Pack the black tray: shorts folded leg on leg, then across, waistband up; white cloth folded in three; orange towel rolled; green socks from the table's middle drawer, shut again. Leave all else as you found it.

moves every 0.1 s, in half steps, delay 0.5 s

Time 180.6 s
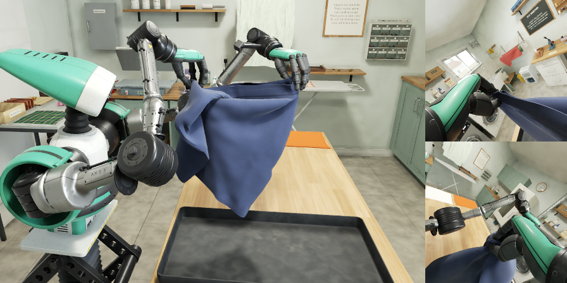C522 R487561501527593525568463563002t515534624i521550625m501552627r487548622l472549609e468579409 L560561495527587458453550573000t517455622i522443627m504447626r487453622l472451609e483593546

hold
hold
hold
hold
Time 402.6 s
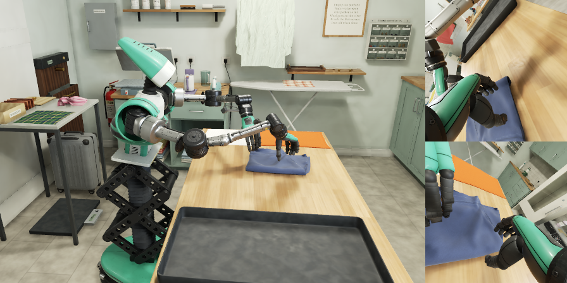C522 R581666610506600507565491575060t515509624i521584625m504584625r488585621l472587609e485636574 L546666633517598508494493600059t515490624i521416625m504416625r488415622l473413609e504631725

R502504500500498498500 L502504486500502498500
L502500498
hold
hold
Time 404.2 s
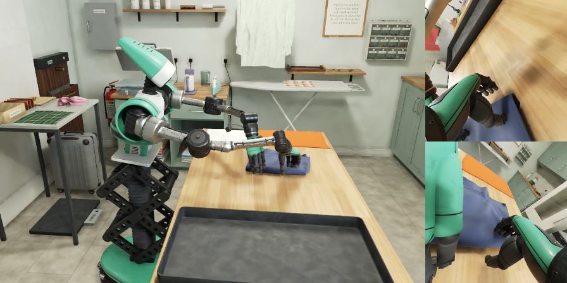C522 R584681607507599510555487582060t515509624i521584625m504584625r488585621l472587609e487639581 L549681613521597514503485599059t515490624i521416625m504416625r488415622l473413609e502634703

Li501499500
hold
hold
hold
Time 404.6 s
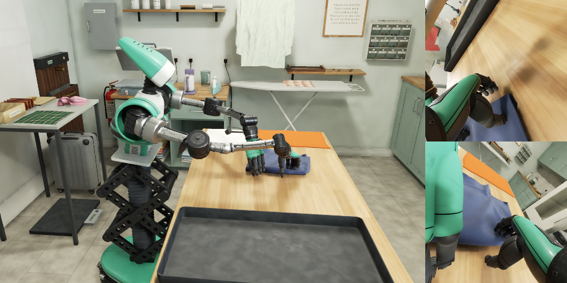C522 R584684608507599510555487582060t515509624i521584625m504585625r488585621l472587609e487640581 L549683613521597513503486599059t515491624i521416625m504416625r488415622l473413609e502635704

R500502500 Li501498500
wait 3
Rt500504500i500496500m500496500r500497500l500496500 L500502502t500496500i500503500m500503500r500503500l500503500
R502500502t500505500i500495500m500495500r500495500l500494500 L500502504t500494500i500505500m500505500r500505500l500505500
R504500504t500505500i500495500m500495500r500495500l500494500 L500502508500500500500
R504500506t500504500i500495500m500495500r500495500l500495500 L502502510t500495500i500505500m500505500r500505500l500504500
R504500508t500504500i500495500m500495500r500495500l500494500 L502502510t500496500i500505500m500505500r500505500l500504500
R504500506t500504500i500495500m500495500r500495500l500494500 L502502508498502500500t500496500i500505500m500505500r500505500l500504500
R504502506t500504500i500495500m500495500r500495500l500494500 L500502508t500496500i500505500m500504500r500505500l500504500
R504502506t500504500i500495500m500495500r500495500l500494500 L500500510i500504500m500504500r500506500l500504500
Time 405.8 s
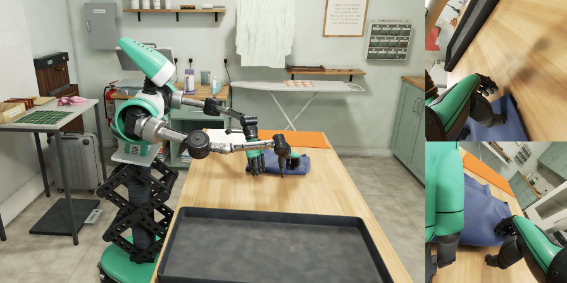C522 R584684608507599510555487582053t515513624i521581625m504581625r488581621l472582609e487640581 L549683614521597513503486599053t515487624i521419625m504420625r488419622l473417609e502636704

R504500508t500504500i500495500m500495500r500495500l500494500 L502500510t500496500i500504500m500504500r500506500l500504500
R504500506t500504500i500495500m500495500r500495500l500495500 L502500508498500500500t500497500i500504500m500504500r500506500l500504500
R504502506t500504500i500495500m500495500r500495500l501495500 L500500506t500497500i500504500m500504500r500506500l500504500
R504502506t500504500i500495500m500495500r500495500l501495500 L500500508498500500500t500497500i500504500m500504500r500506500l500505500
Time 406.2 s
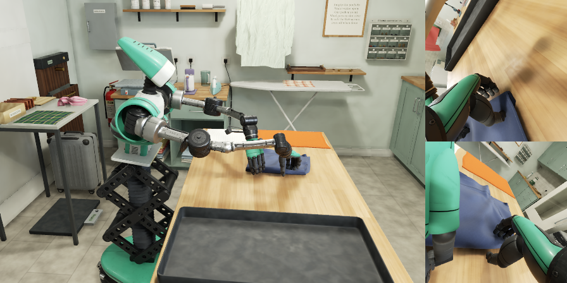C522 R585683609507599510555487582043t515518624i521576625m504576625r488576621l472575609e488639583 L549684615522597512504487599042t515482624i521424625m504426625r488425622l473422609e503636707

R504500506t499504500i500495500m500495500r500495500l500495500 L502500510498500502500t500497500i500504500m500504500r500506499l500505500
R504500506t499505500i500495500m500495500r500495500l500495500 L502502510t500497500i500504500m500505500r500506499l500505500
R506500506t500505500i500495500m500495500r500495500l500495500 L502502508498500500500t500496500i500504500m500505500r500506500l500505500
R506502506t500506500i500495500m500495500r500495500l500495500 L502502508i500504500m500505500r500505500l500505500
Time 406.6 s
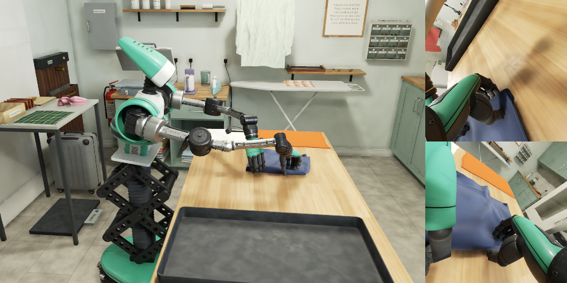C522 R586684610507599510555487582033t515522624i521570625m504570625r488570621l472568609e489638585 L549684617522597511504488599033t515478624i521429625m504430625r488432622l473427609e503637709

R504502506t500506500i500494500m500495500r500495500l500495500 L502502508498500500500t500496500i500505500m500505500r500505500l500506500
R502502504t500507500i500494500m500495500r500495500l500495500 L502502508t500496500i500505500m500504500r500506499l500506500
R502502502t500503499i500493499m500495500r500495500l500495500 Lt500496500i500505500m500505500r500506500l500506500
Ri500493499m500494500r500495500l500495500 Lt500495500i500505500m500505500r500506500l500506500
